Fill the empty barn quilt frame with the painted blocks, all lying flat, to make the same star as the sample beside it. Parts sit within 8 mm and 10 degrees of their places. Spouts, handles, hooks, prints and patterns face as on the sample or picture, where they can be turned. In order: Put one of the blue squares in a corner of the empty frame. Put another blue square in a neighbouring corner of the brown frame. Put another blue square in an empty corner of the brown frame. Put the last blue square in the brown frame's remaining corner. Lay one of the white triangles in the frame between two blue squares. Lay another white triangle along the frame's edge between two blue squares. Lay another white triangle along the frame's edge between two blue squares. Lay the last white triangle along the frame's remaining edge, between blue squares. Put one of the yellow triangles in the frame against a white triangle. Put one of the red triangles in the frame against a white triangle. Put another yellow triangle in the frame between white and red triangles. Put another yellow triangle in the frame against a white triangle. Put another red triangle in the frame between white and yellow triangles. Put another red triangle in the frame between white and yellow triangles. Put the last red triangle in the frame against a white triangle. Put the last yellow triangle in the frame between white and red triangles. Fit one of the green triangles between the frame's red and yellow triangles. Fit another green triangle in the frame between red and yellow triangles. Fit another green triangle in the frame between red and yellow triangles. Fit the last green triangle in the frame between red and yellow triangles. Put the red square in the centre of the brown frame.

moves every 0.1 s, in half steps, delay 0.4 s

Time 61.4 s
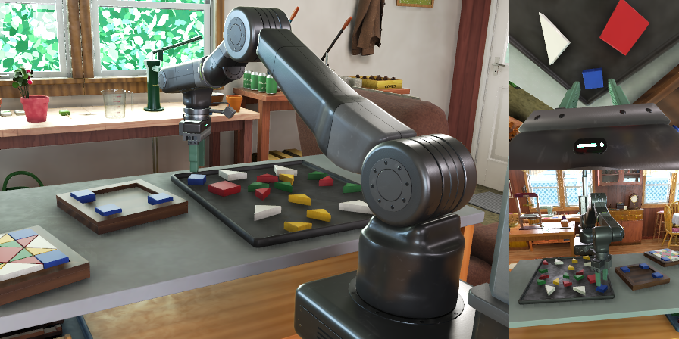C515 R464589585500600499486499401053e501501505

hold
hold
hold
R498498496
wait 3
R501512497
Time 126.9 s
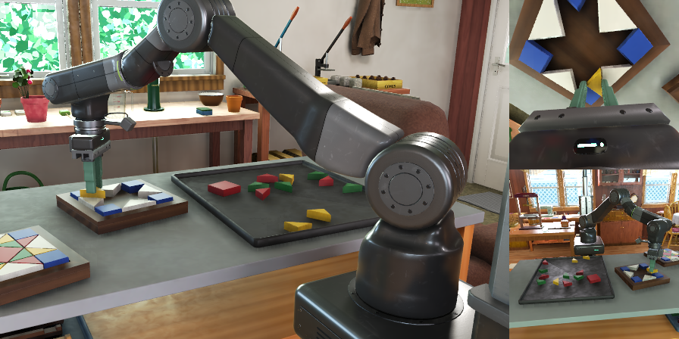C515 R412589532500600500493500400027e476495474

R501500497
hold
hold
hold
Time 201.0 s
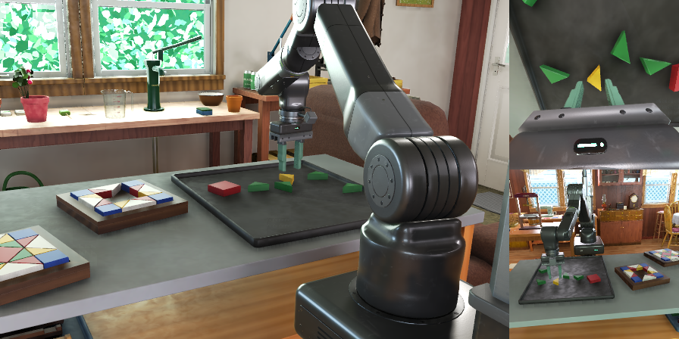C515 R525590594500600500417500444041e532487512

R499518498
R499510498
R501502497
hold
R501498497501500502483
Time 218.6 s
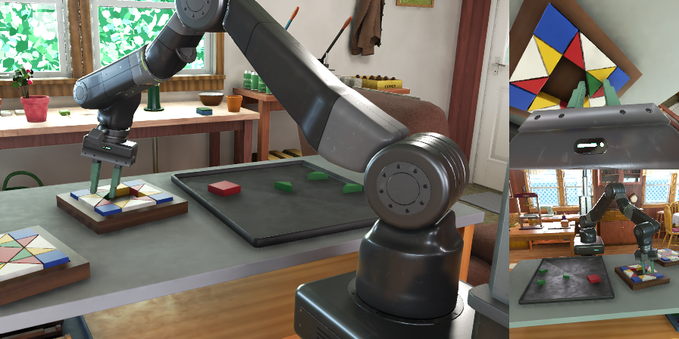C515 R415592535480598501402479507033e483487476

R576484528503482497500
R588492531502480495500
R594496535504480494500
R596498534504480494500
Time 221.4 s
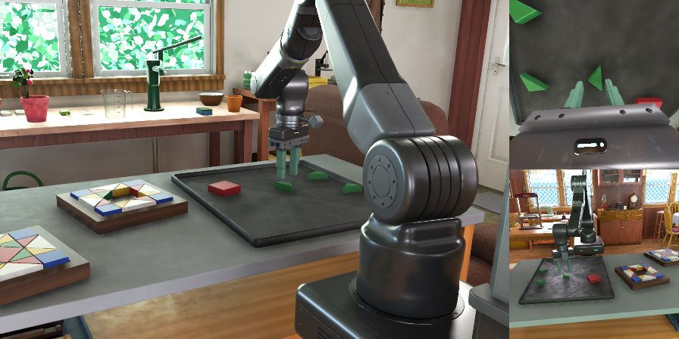C515 R523590576500600500434500425041e531475502

hold
hold
R498498496
R497498497
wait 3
R501512497
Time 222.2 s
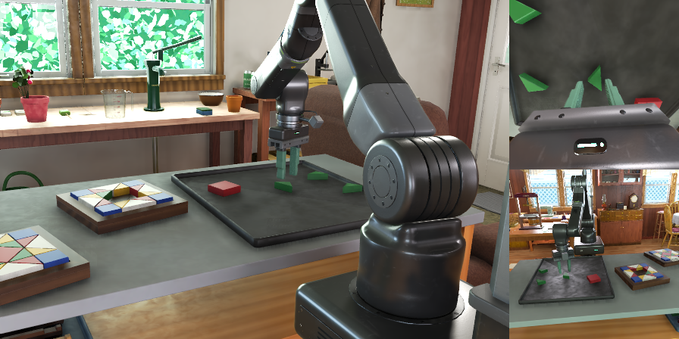C515 R522590576500600500434500425041e531476502

R501524497
R501524497
R501516497
R501510497
hold
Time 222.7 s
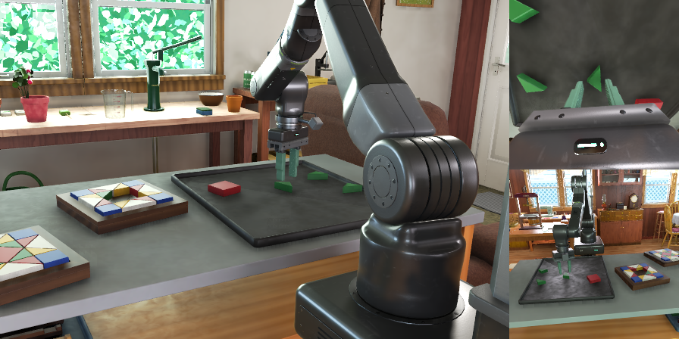C515 R522592576500600500434500425041e531476503

R499498498
R499498498500500500483
R499498498
hold
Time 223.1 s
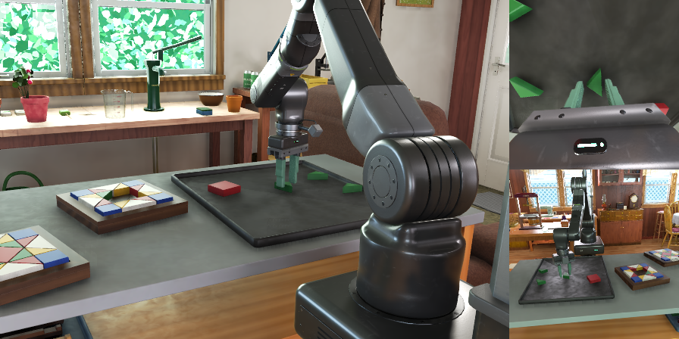C515 R522596576500600500434500425041e530478504

hold
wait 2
R501498497502500499495
hold
R499498498500500500500
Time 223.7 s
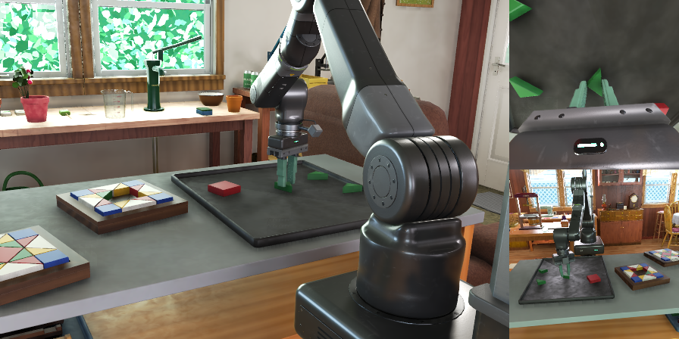C515 R522596576500600500434500425028e530478505

hold
hold
R501486497
R501472497
R496458495500506500500
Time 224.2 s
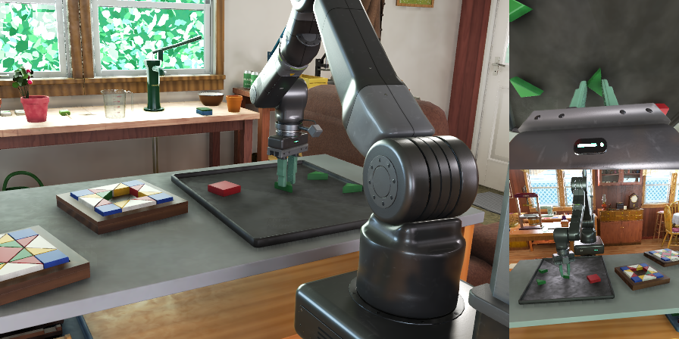C515 R522596576500600500434500425028e530478504

R485450491501512497500
R462450479500518496500
R440458468499522494500
R422474462499522494500
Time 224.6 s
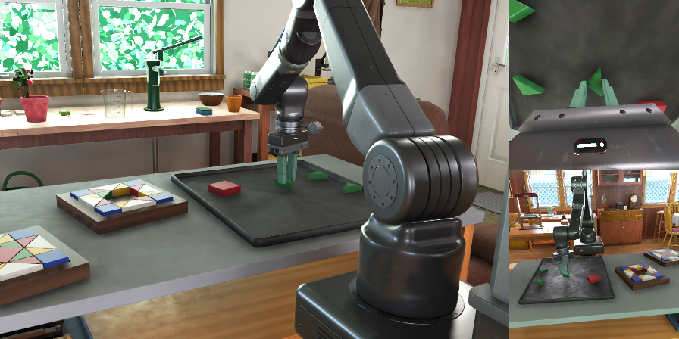C515 R522593576500600500434500425028e531477503

R413488457500522496500
R411496456500524496500
R410498455502524495500
R410498455502522495500
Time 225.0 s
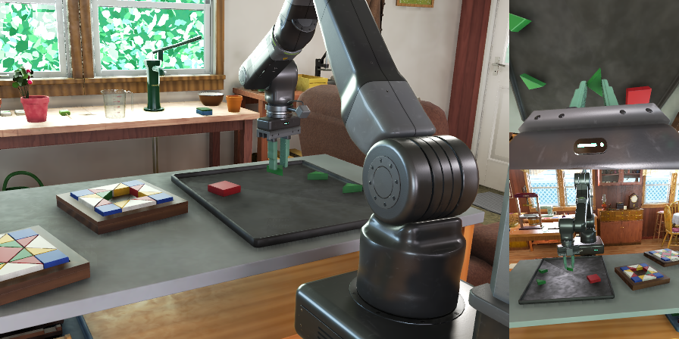C515 R514583572503600500425502434028e527472497

R411498456500522496500
R411498456500524496500
R411500456502524495500
R411500456503522497500
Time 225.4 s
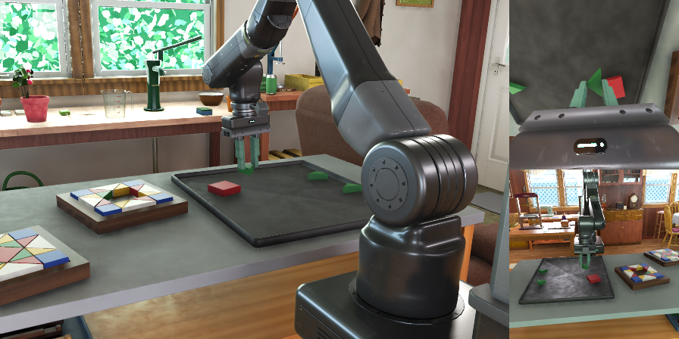C515 R495582563507600500415506448028e517471491

R413500456503522497500
R413498456502522495500
R413498456502524495500
R411500456503524497500
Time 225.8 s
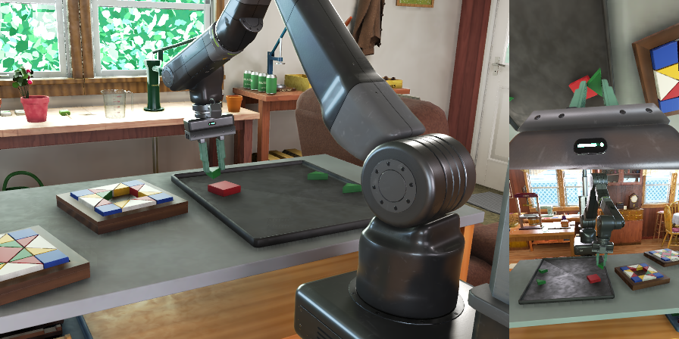C515 R475582553512599499407511464028e506473485

R413500457505522496500
R427504462504522494500
R442510469502522495500
R463514481503520497500
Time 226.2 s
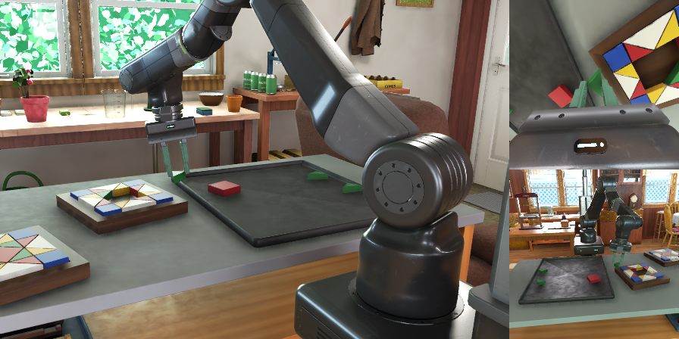C515 R455582543516599499403515481028e495478480

R480514489504516498500
R493510494502510499500
hold
hold
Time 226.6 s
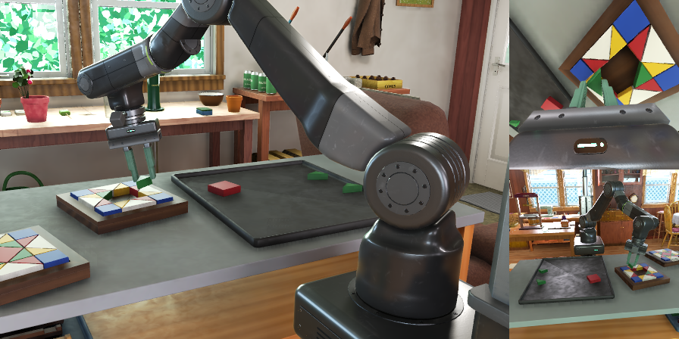C515 R438583535520598499402520499028e485485476

hold
hold
hold
hold
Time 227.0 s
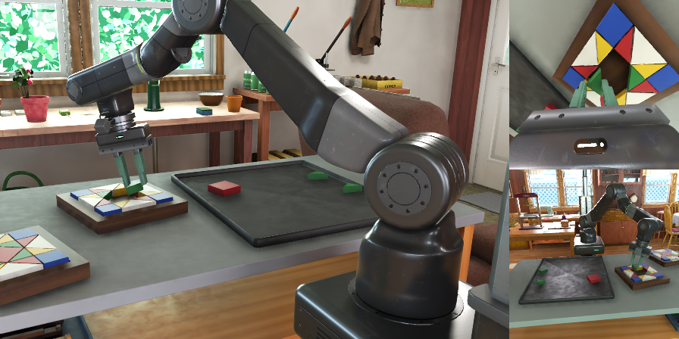C515 R435585534521598498402521507028e482488476

R504498500
hold
R504498500
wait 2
R502504499
R502508499
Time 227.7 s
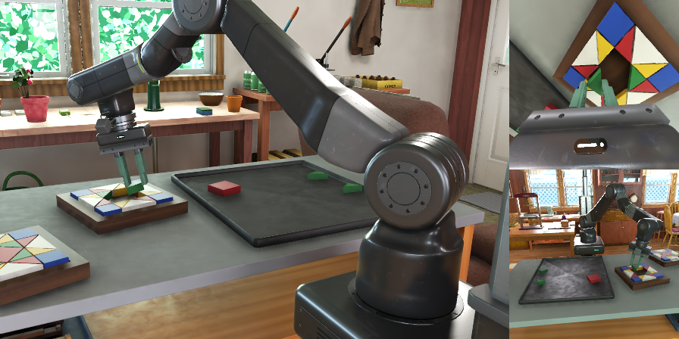C515 R435586534521598498402521507028e482488476

R502514499
R504516500
R508518499
R509518496
R509512496
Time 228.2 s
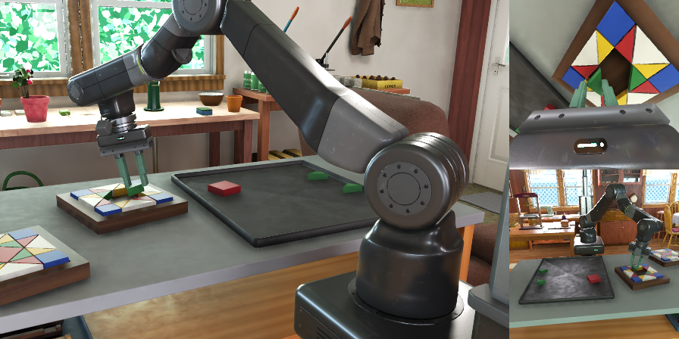C515 R435587534521598498402521507028e482488476

R507504497
hold
hold
hold
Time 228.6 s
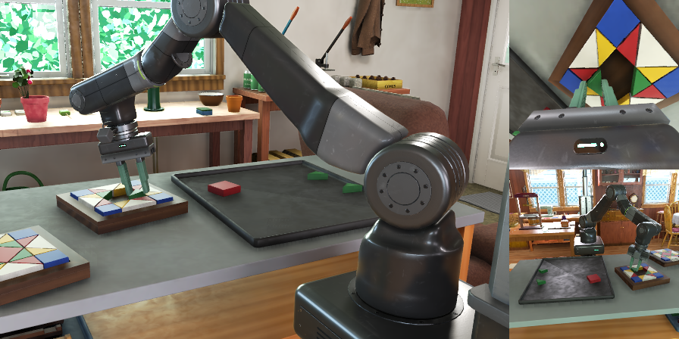C515 R436591534521598498402521507028e482490477

hold
hold
R502498499500500500510
R502498499500500500505
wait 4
R504492500
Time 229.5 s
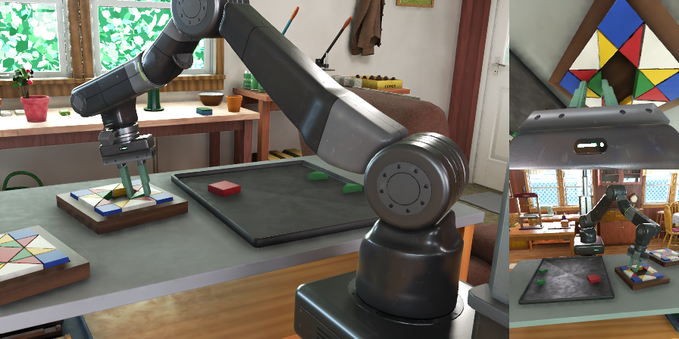C515 R437592533521598498402521507028e482490477

R504482500
R515474504503504501500
R535472509503508501500
R556478517503514503508
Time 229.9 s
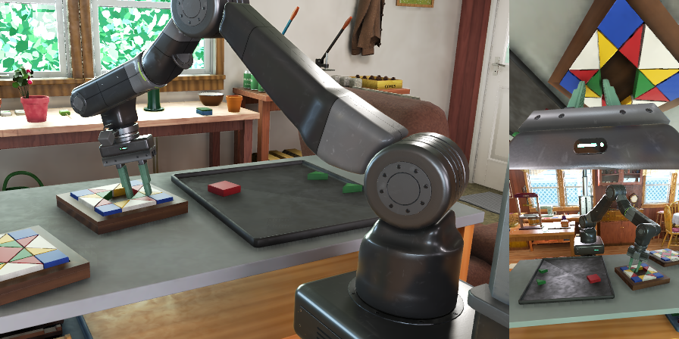C515 R437592533521598498402521507033e482490477

R574486524504520505500
R589492528504524505500
R599496531503524503500
R604498533503524503500
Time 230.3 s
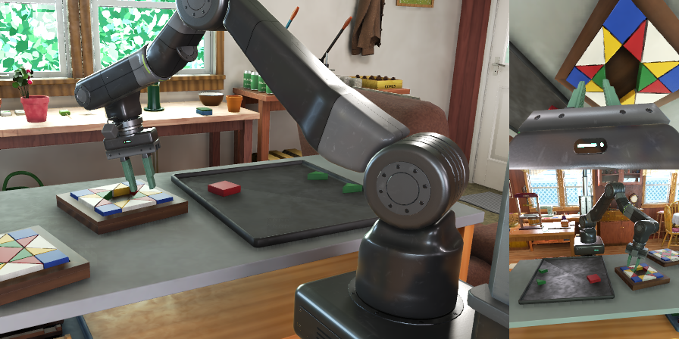C515 R440587534521598499403521510033e485486476

R607498534504524505500
R607498534506524504500
R606498532503524503500
R604498533503524503500
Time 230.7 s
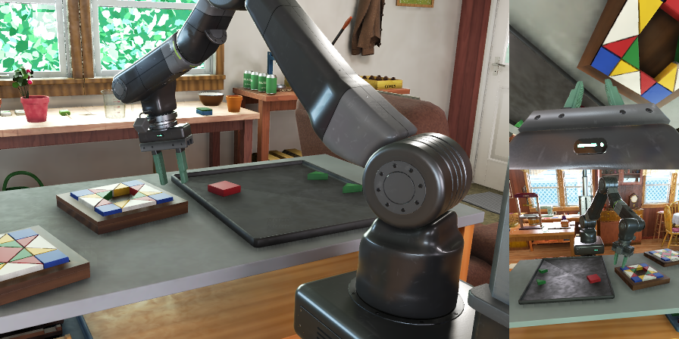C515 R458586541517599499405517527041e495477480

R604498533504524505500
R606498532504524505500
R606498532503524503500
R604498533503524503500
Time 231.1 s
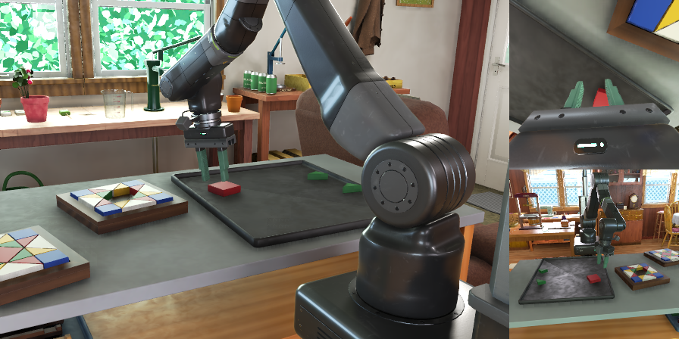C515 R481586548514599499411513544041e508471484

R604500533503524503500
R604498533502524504500
R602498534502524504500
R602498534503524503500
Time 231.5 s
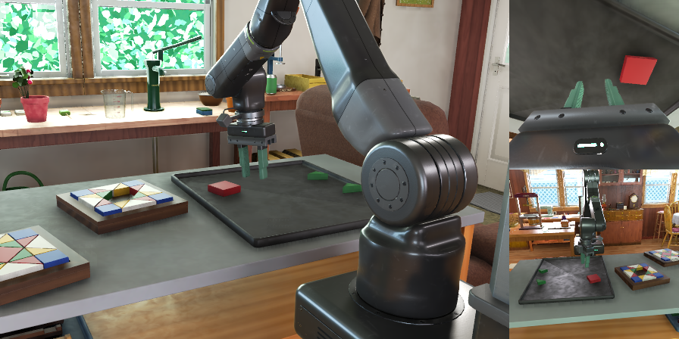C515 R505585556510599499421509560041e520468489

R604500533503524503500
R603500531502524504500
R603502531502522504500
R594504529502522504500
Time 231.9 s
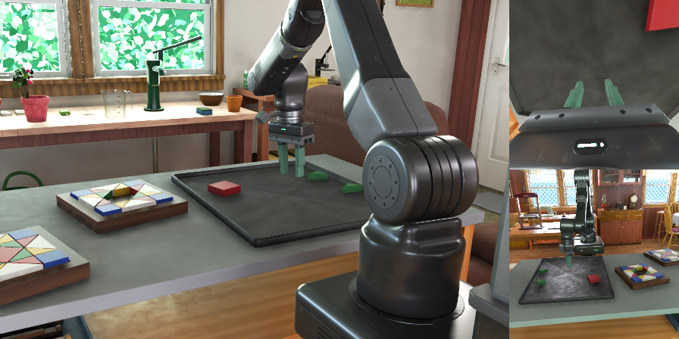C515 R527585564507600499433505574041e532467494

R576510523502524504500
R551514517502524504500
R528516509501520502500
R512514501501514502500
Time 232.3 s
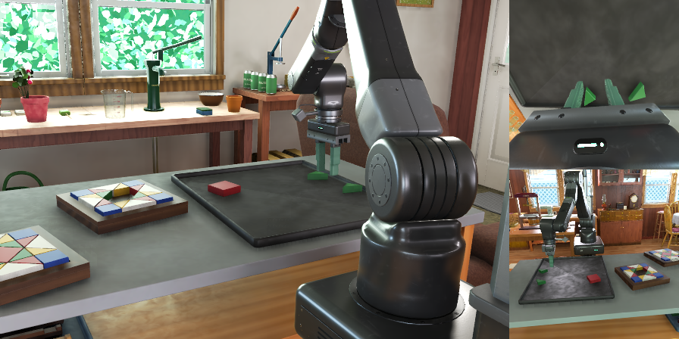C515 R550586572504600500448502585041e545469500

R504508498
hold
hold
hold
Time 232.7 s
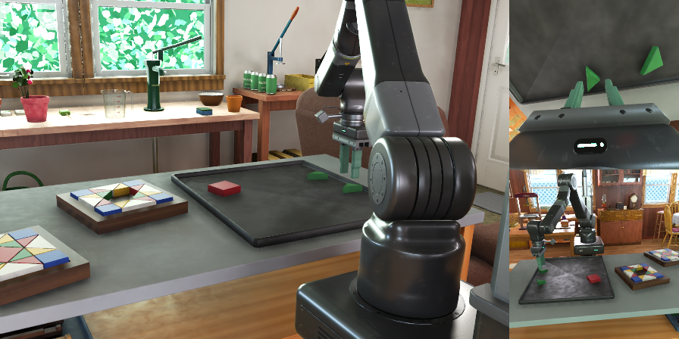C515 R563589576501600500463501593041e552473504

hold
hold
hold
R497498497
R496498495
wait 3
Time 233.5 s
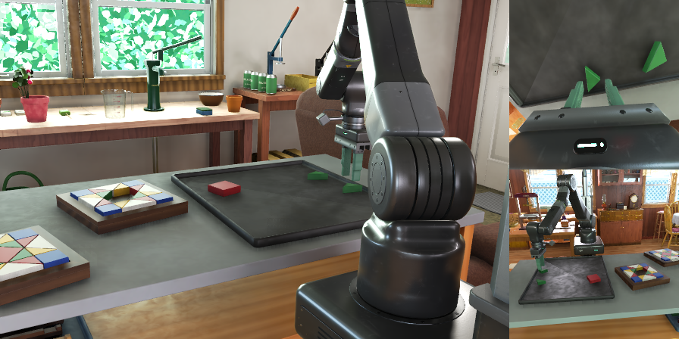C515 R563590576500600500465500594041e552473505

R499510498
R499522498
R499524498
R500518496
R500510496
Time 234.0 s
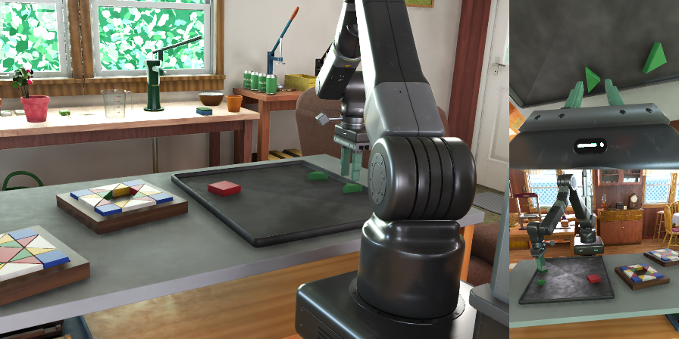C515 R563591576500600500465500594041e552473505

hold
hold
R499498498500502500483
hold
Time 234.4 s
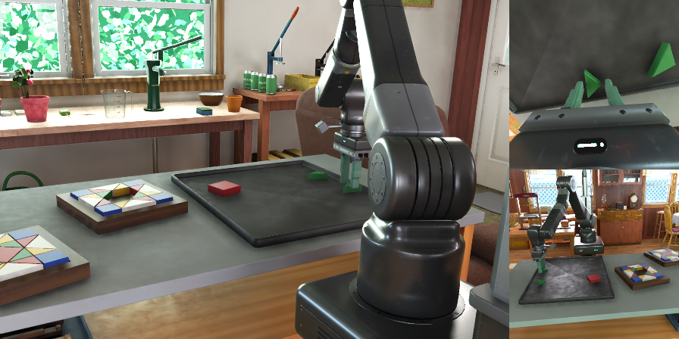C515 R563596576500600500465500594041e552476507

hold
hold
hold
hold
R499498498500500500495
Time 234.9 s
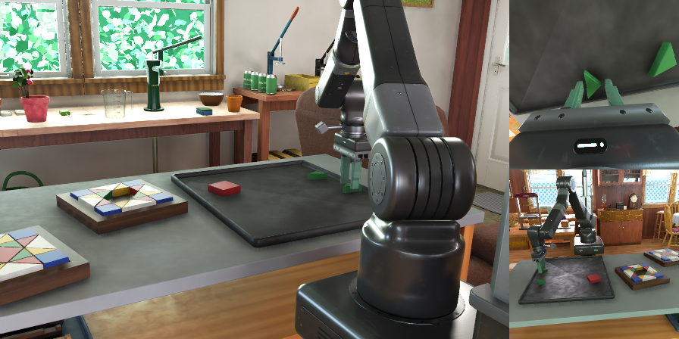C515 R563596576500600500466500594037e552476507

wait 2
R498486496
R498472496502498499500
R494458496500490500500
R486450493498480501500
R468450486498472501500
R449460479498466501500
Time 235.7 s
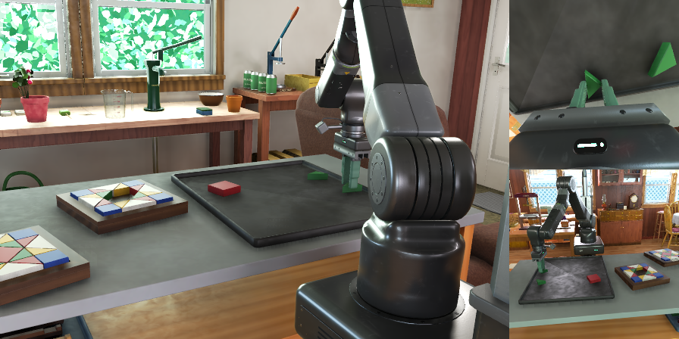C515 R563595576500600500466500594028e552475507

R437474475497464499500
R433486473496464500500
R431494472496464502500
R431498472497464503500
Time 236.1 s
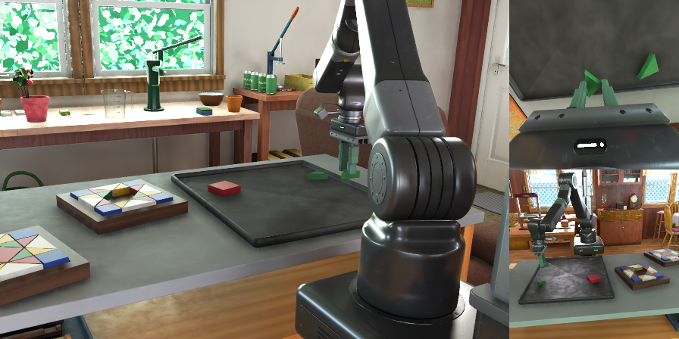C515 R559585575500600499454501589028e550470502

R431498473497464503500
R431498473496464502500
R433498473498464501500
R433498473499464503500
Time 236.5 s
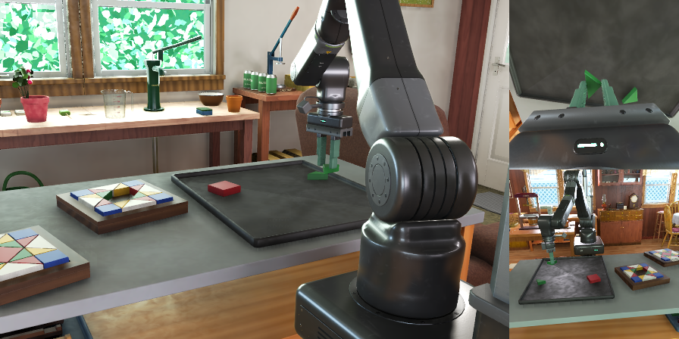C515 R545582569500600497431503572028e543467497

R433498473497464503500
R431498473497464503500
R431498473497464503500
R431498472497464503500
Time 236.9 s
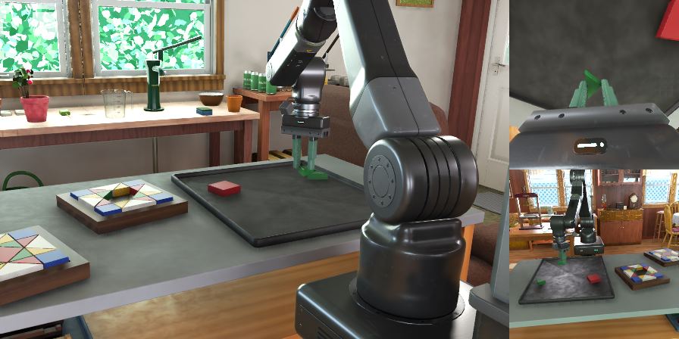C515 R530582564500600495414503550028e536466494

R431500473497464503500
R433500473497464503500
R433498473498464505500
R433498473498464505500
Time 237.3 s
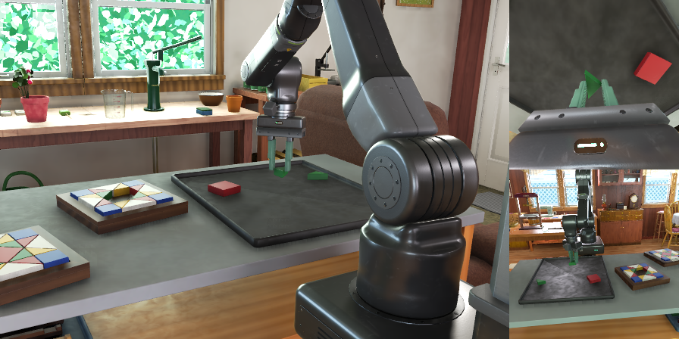C515 R515582558500600493403502524028e529465491

R433498473495464504500
R431498473495464504500
R432498475498464505500
R433498473498464505500
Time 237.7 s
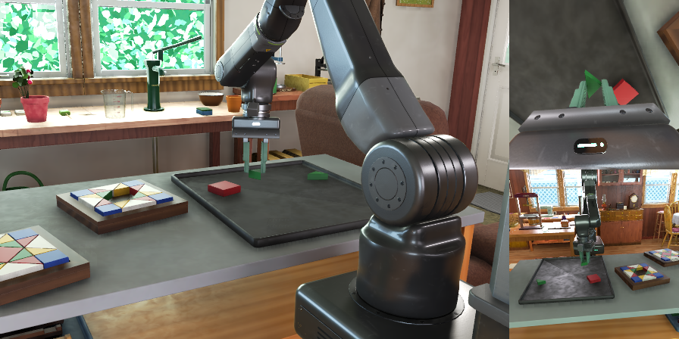C515 R500582552500600491400499497028e522466488

R433498473498464505500
R434500474498464505500
R434498474496464506500
R433498473497464508500
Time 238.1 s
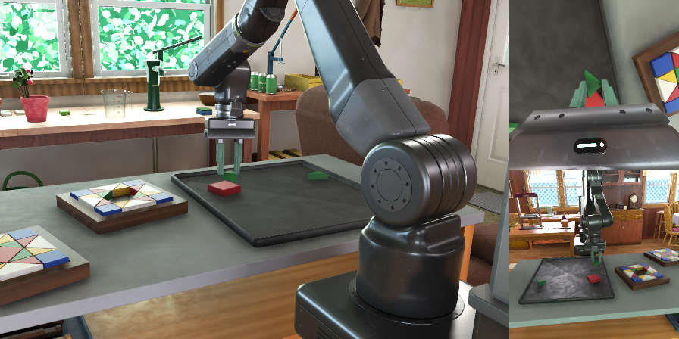C515 R484582547500599488405496469028e515468485

R433500473499464507500
R434498474498464505500
R434498474496466506500
R433498473497466508500
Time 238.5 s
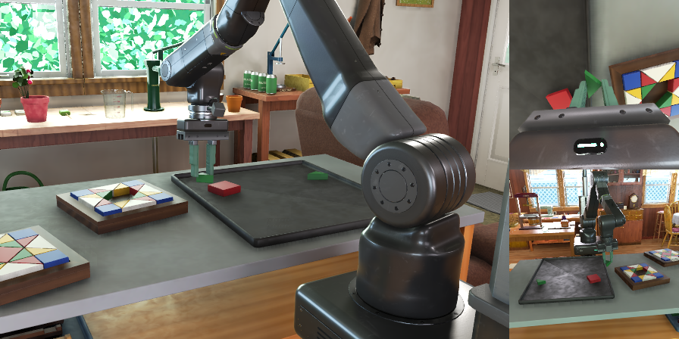C515 R469581541499599486418491444028e507470483

R433498473499464507500
R434498474499464507500
R434500474497464508500
R434502474497464508500
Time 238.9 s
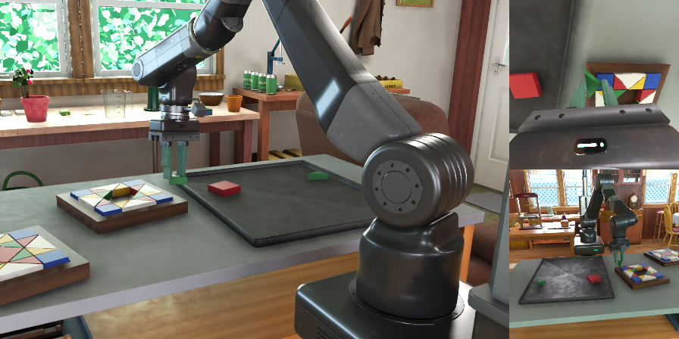C515 R454582535499599483436487424028e500474480

R437506475497466508500
R444510477497466508500
R460512485499470507500
R478514490499476507500
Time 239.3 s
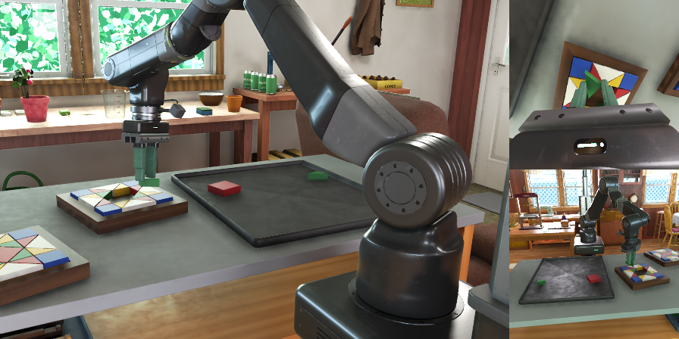C515 R439582529499598481461483410028e492479478

R493508494500484504500
R499504498
hold
hold
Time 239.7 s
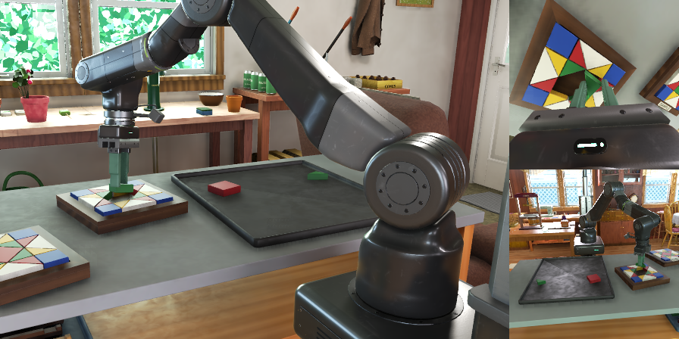C515 R426584525499598479486479403028e485485477

hold
hold
R504496500
R507496501
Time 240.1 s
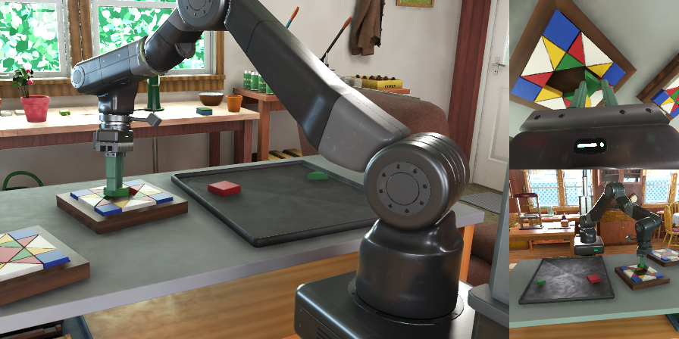C515 R425586524499598479493479402028e484487477

hold
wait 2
R502504499
R502510499
R502514499
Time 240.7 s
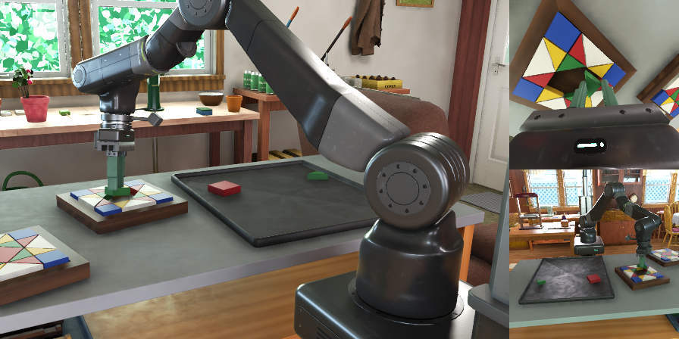C515 R425585525499598479493479402028e484486477

R504516498
R503518497
R503518492
R503512492
R502504495
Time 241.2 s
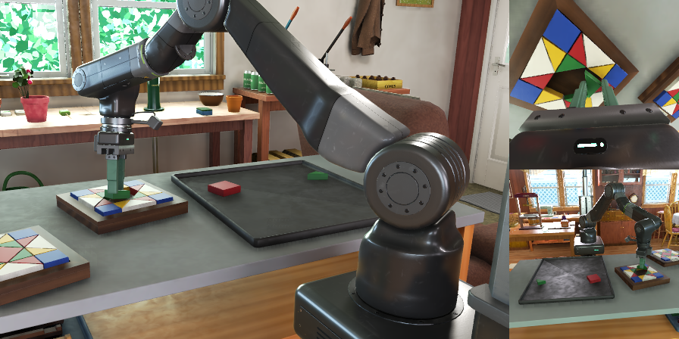C515 R425588525499598479493479402028e484487477

R501500497
hold
hold
hold
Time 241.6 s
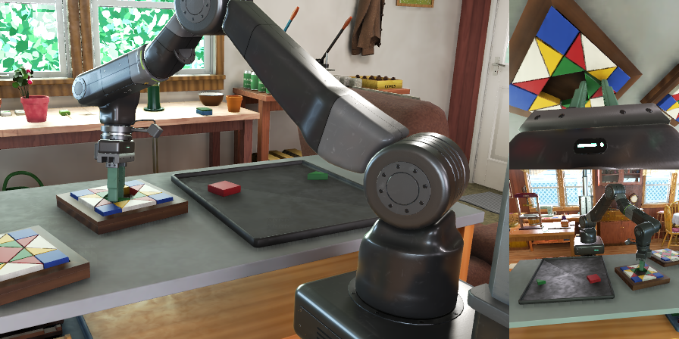C515 R426592523499598479493479402028e483488477

hold
R504498498500500500510
R504498498500500500505
hold
hold
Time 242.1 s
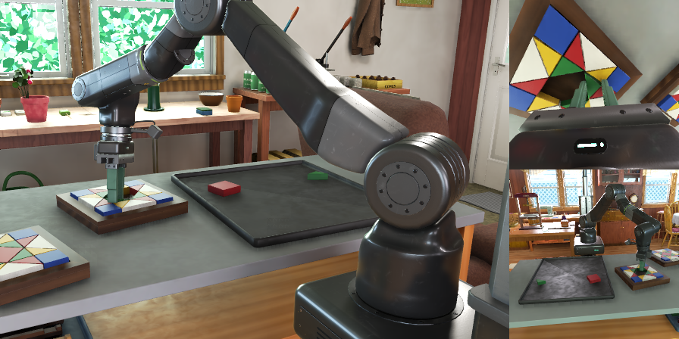C515 R425592523499598479493479402028e483489477

hold
hold
R502492499
R503480501
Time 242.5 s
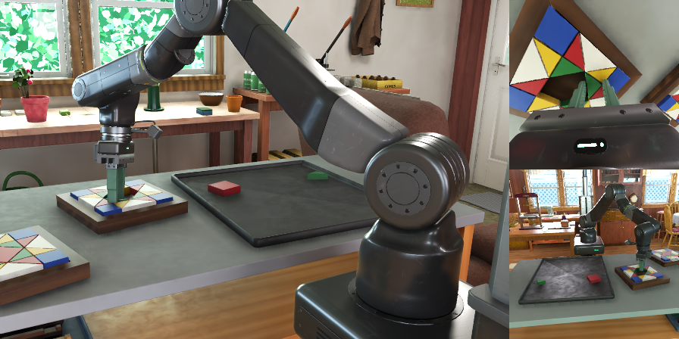C515 R426592523499598479493479402033e483488477

R514472507
R532472519501498502500
R551478532503498501508
R567486543504498500500
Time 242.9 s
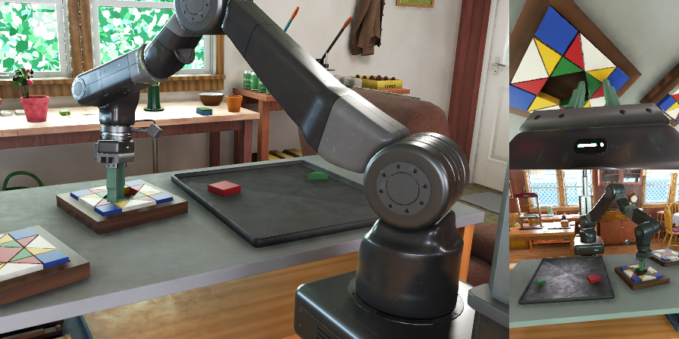C515 R425591523499598479493479402033e483488477

R578492549504496500500
R588496555504496500500
R591498558504496500500
R591498558504496500500
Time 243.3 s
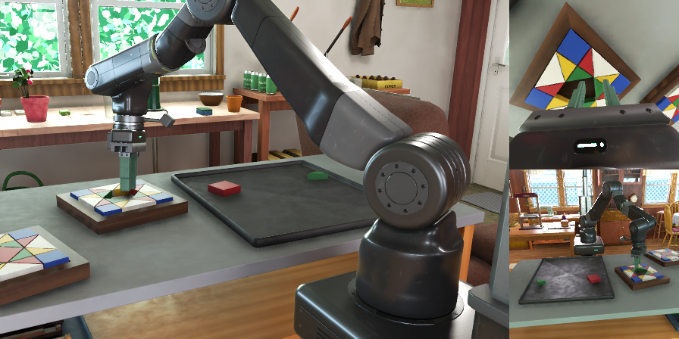C515 R433586528499598480494480402033e487484478

R591498558504496500500
R591498558504496500500
R590498556504498500500
R590498556504498500500
